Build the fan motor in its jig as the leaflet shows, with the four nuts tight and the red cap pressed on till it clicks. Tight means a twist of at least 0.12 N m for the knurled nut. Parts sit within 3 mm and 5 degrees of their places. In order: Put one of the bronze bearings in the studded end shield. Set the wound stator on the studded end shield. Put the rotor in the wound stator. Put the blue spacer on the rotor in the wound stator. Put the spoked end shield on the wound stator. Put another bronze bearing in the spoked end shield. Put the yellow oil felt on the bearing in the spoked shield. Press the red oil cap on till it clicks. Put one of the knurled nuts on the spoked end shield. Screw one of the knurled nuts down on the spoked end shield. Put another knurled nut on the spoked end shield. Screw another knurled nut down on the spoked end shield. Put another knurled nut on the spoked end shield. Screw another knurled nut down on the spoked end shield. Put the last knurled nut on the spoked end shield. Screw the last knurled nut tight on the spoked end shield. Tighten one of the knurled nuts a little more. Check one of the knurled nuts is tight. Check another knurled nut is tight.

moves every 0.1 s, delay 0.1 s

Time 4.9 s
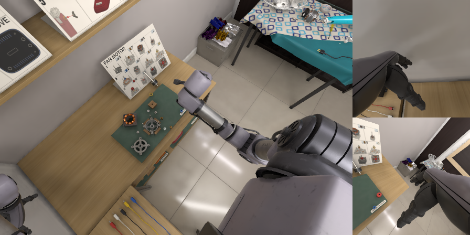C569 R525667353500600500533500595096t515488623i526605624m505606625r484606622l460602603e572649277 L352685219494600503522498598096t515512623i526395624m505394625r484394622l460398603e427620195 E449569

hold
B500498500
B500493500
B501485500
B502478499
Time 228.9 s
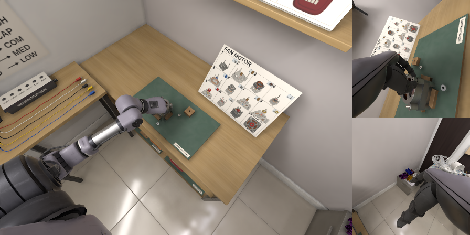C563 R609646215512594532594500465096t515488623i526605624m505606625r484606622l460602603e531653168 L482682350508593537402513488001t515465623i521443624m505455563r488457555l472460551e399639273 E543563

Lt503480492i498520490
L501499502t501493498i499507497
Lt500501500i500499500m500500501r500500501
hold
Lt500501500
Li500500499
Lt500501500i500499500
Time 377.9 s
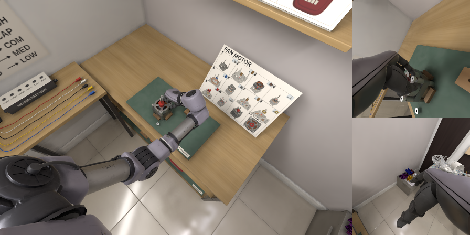C563 R609646216512594532594500465096t515488623i526605624m505606625r484606622l460602603e531653168 L494682362465593488560512421008t515470624i522437625m505457568r489460561l473461554e479636285 E543563

L498498501499465501500t500497500i499504500r500500505
Li500501501
Lt500497501i500499500
L500500499500503500500t501499500i500504499
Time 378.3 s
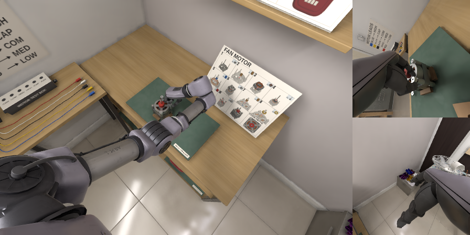C563 R609646216512594532594500465096t515488623i526605624m505606625r484606622l460602603e531653168 L494682362472593475586513451005t515468624i522439626m505457574r489460566l473462559e484626294 E543563

L501500500500519500500t501492498i499511496m500500498r500500498l500500498
L501501499500538500500t502487495i499517494m500500497r500500497
L500501495500549500500t502485495i499516494m500500497l500500497
L499501495500553501500t502485495m500500497r500500497
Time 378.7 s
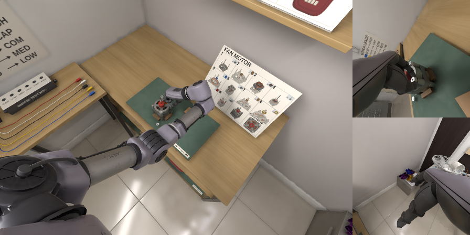C563 R609646216512594532594500465096t515488623i526605624m505606625r484606622l460602603e531653168 L494682362465593487562512422002t515466624i521442625m505456572r489460564l473462558e475640280 E543563

L499501496501553501500i499516493m500500497r500500497l500500498
L498500496501554500500i499516494m500500497l500500498
L496500497500554500500t502487496i499514495m500500497r500500497l500500498
L496500498500553500500
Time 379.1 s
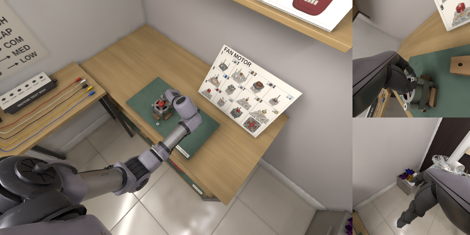C563 R609646216511594532594500465096t515488623i526605624m505606625r484606622l460602603e531653168 L494682362466593516487512402001t515465623i521442625m505456568r489460561l473462555e457651264 E543563

L496500498501554499500t501490497i499513495m500500497r500499497l500499498
L496500499501553499500t501492497i499510496m500500497l500499498
L497500500501538499500t501494498i500508497r500499498l500499498
L498499500500518499500t501495499i500506498m500499498r500499499l500499498
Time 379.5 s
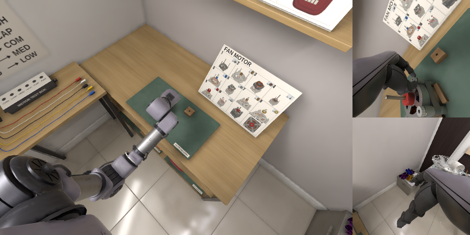C563 R609646216511594532594500465096t515488623i526605624m505606625r484606622l460602603e532653168 L494682362486592536422512438000t515465623i521443625m505456564r488459557l473461553e434652266 E543563

Lt500493498i499508497r500499499
Lt500490498i499512496r500498499
Lt500491497i499510496
Lt501496499i500505498r500501500
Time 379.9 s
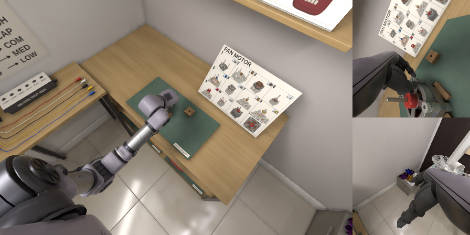C563 R609646216512594532594500465096t515488623i526605624m505606625r484606622l460602603e531653168 L494682361490593536418513445002t515466624i521442625m505455563r488457556l472460551e432651267 E543563

L499500502500501500500t501500500i500500499
Lt501501500i500499500
L499500501500499500500t500501500i500498500m500500501r500500501l500500501
L501500501500485500500t500502500
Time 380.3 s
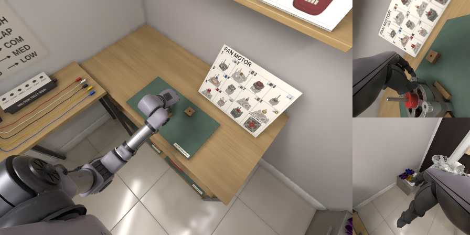C563 R609646216512594532594500465096t515488623i526605624m505606625r484606622l460602603e531653168 L493682362491593536417513445004t515467624i522441625m505455563r488459556l472460551e432651267 E543563

L502501501500465500500t500502500i500498500
L503501500500452500500t500503500i500498500
L503501500500447501500t500504500
L503500502500446501500i500499500
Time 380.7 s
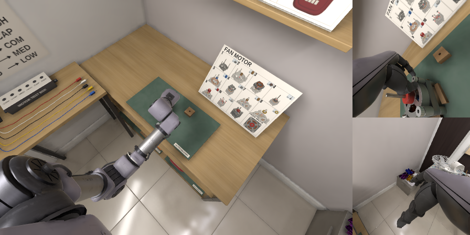C563 R609646216512594532594500465096t515488623i526605624m505606625r484606622l460602603e531653168 L493682362476593528449513415007t515469624i522438625m505455564r488458557l472460552e446652263 E543563

L504500502500445501500t503503500
L503500502501446501500i500499500m500501502r500501502l500501502
L501499503501446501500t500500501m500501505r500501505l500501504
L500499503500445501500m500501507r500501506l500501505
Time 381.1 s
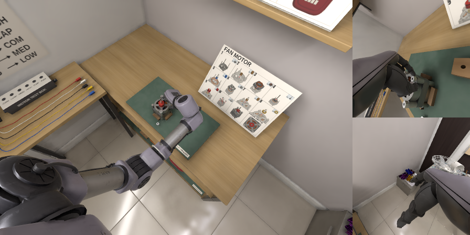C563 R609646216512594532594500465096t515488623i526605624m505606625r484606622l460602603e531653168 L493682362463593498536513408010t516472623i522437625m505456565r488459558l473461553e473642277 E543563

L500498504499448501500m500500506r500501506l500501504
L498498502499457501500t500498500i500503500m500500506r500501505l500501504
L497498500499479501500t500495500i500504500r500500503
Lt500498500i500501500m500500502r500500501
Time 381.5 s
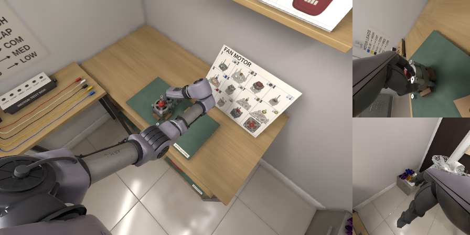C563 R609646216512594532594500465096t515488623i526605624m505606625r484606622l460602603e531653168 L494682362471593476586513450008t515471624i522438625m505457573r489460566l473462559e484626294 E543563

L500501498500501500500t500492498i499506498m500500499r500500499l500500499
L501501500500511500500t501487496i499511496m500500497r500500497l500500497
L502501500500531499500t502483494i499516494m500500497
L501500497500546500500m500500497r500500497l500500498
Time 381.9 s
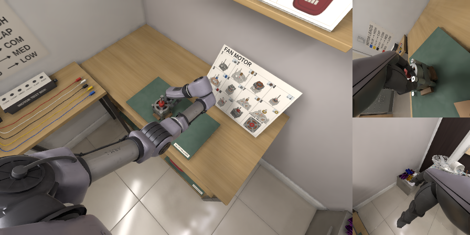C563 R609646216512594532594500465096t515488623i526605624m505606625r484606622l460602603e531653168 L494682362469593478579513440002t514466624i521441625m505457572r489460564l473462557e480633288 E543563

L500500496500552500500m500500497r500500497l500500498
L500500497500553500500m500500497l500500498
L499500497501554500500m500500497r500500497l500500498
L498500497501554500500m500500497l500499498
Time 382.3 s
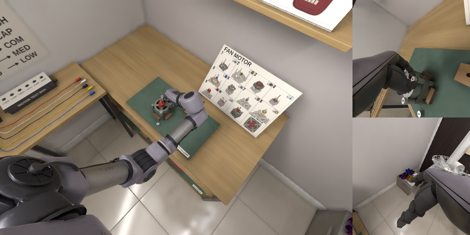C563 R609646216511594532594500465096t515488623i526605624m505606625r484606622l460602603e531653168 L494682362463593506514512402001t514465623i522441625m505456568r489460561l473462555e464648268 E543563

L498500498501553499500m500500497r500499497l500499498
L498499498501554499500
L497499499500552499500i499515494m500500497r500499498l500499498
L498499499500545499500
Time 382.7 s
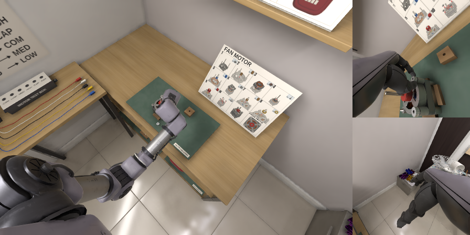C563 R609646216511594532594500465096t515488623i526605624m505606625r484606622l460602603e532653168 L493682362478593531439512421001t514465623i522441625m505456565r488459558l473461553e440652264 E543563

L499499499500526499500m500499498r500499499
L500499500500508499500
hold
Lt504486496m500499500r500499499l500499499
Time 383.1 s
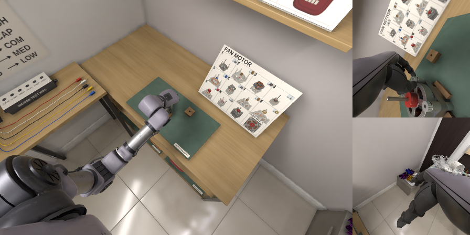C563 R609646216512594532594500465096t515488623i526605624m505606625r484606622l460602603e531653168 L493682362490592537418513445002t514465623i522441625m505456563r488458557l472461551e432651267 E543563

hold
hold
L501500500500501500500t503487496i499513495
Lt501494498i499506498
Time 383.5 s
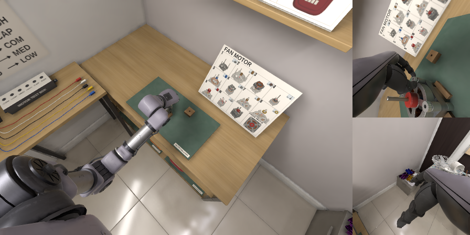C563 R609646216512594532594500465096t515488623i526605624m505606625r484606622l460602603e531653168 L493682362490592537417513445002t515466624i521441625m505455563r488457556l472460550e432651267 E543563

Lt500500499i500499500
L500500500500496500500t500501500
L501500500499478500500i500499500
L502501501499458500500t500501500i500499500
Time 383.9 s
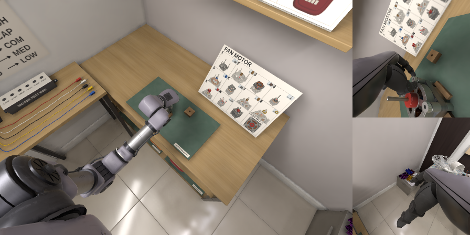C563 R609646216512594532594500465096t515488623i526605624m505606625r484606622l460602603e531653168 L493682362488593536421513440005t514467624i522439625m505455563r488457556l472460550e432651267 E543563

L504501501500449500500t500502500i500499500
L503500501501447501500t501502500i500498500
L502500501501446501500t502502500i500499500
L502500502500446501500t501502500m500501502r500501502l500501502
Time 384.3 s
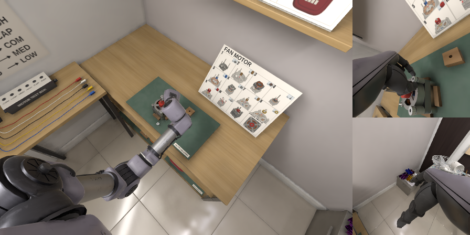C563 R609646216512594532594500465096t515488623i526605624m505606625r484606622l460602603e531653168 L493682362466593514493512401008t515469624i522437625m505455563r488457556l472460550e460650266 E543563

L502499503500445501500t500502500i500499500m500501505r500501505l501502505
L501499504500445501500m500500506r500503506l501503505
L500500503500446501500m500500506r500502506l500502505
L499499503499450501500m500501507r500501506l500501505
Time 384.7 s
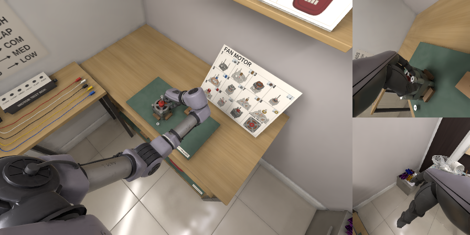C563 R609646216512594532594500465096t515488623i526605624m505606625r484606622l460602603e531653168 L494682362467593485568512427010t515471624i522437625m505455569r489460562l473463556e479636285 E543563

L498498501499466501500t500497501i499503501
Li500503501
Lt500496500
L499500499500502500500t501496499i500505498
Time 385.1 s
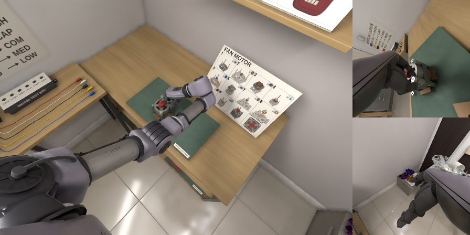C563 R609646215512594532594500465096t515488623i526605624m505606625r484606622l460602603e531653168 L494682362472593475586513451005t515468625i522439626m505457574r489460566l473463560e484626294 E543563

L501500500500518500500t500498500i500502500
L501501498500538500500t500501500i500501500
L500501496500550500500t501495499i500505499r500500499l500500499
L499501496500552501500t501490497i499510496m500500497r500500497l500500498
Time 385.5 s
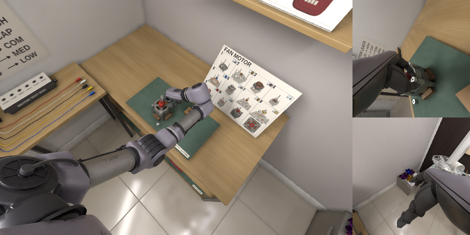C563 R609646215511594532594500465096t515488623i526605624m505606625r484606622l460602603e531653168 L494682362464593490554512417004t515467624i522440626m505457574r489460566l473463560e475639281 E543563

L499500497501554501500t501492497i499510496l500500497
L499500497501554500500t500494498i499507497m500500497r500500497
L498500497500555499500m500500497r500500497l500500497
L498500497500553499500t501491497i499511496m500500497
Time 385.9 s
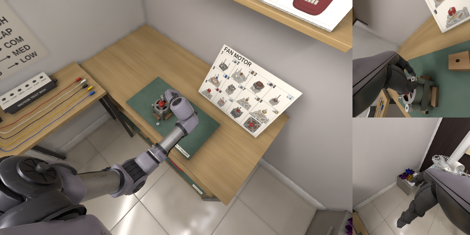C563 R609646216511594532594500465096t515488623i526605624m505606625r484606622l460602603e532653168 L493682362468593519477512403002t515466624i522441625m505457570r489460562l473463556e456651264 E543563

L498499498501553499500t502486496i499516494m500500497r500500497l500500498
L497499498501553499500t502485495i498517493m500500497l500499498
L498499499501538499500m500500497r500499497l500499498
L500499500500517499500t503486496i499516494m500500497l500499498
